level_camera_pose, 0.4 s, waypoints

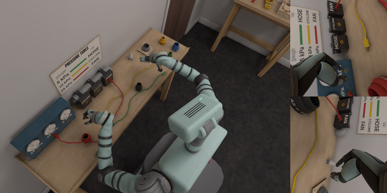R 95 1098 937, 2 75 67, -100 3 -1, 11, tips 12 23 104, 13 56 105, 5 37 62. L -245 1096 460, -60 76 -26, 37 -2 -93, 11, tips 13 -23 104, 13 -56 105, 5 -36 62. Base. Camera 1214, 8 86 50, 100 -9 0
R524775484502575567400503499011t500500500i500500500m500500500 L439774365440576474537498407011t500500500i500500500m500500500 B500500500

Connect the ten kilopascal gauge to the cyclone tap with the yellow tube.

R542778508530571564409501542011i499501500 L450778380453574453570499429011i499499500
